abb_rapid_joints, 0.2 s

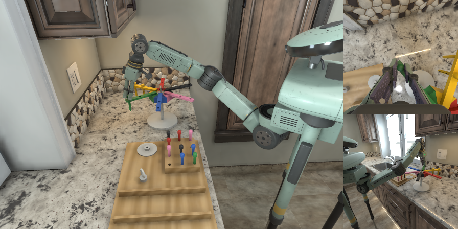R joints 15 115 -71 58 95 -102 25, 839 202 213, 28 13 -95, 39 -92 -1, 16. Torso joints 602. Base. Camera 146 832 654, 49 -70 -52, -82 -57 -2
MoveAbsJ [15.0,115.1,-71.1,58.1,95.4,-101.8,25.0], vmax, fine, tool0;
g_MoveTo 16.4;
Set_torso [601.8];
Set_base [0.0,0.0,0.0];

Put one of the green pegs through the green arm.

MoveAbsJ [15.3,114.5,-71.0,59.2,95.3,-101.5,25.6], vmax, fine, tool0;
g_MoveTo 11.7;
